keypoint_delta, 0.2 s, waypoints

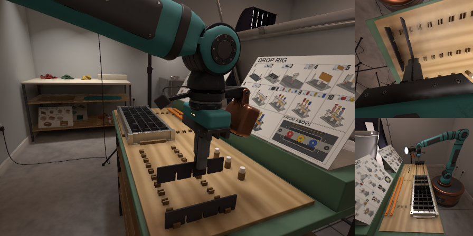R 58 197 358, 0 100 0, -37 0 93, 2. Camera 299, 1 27 96, 100 -5 0

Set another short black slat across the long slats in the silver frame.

R478489557499500504502499496
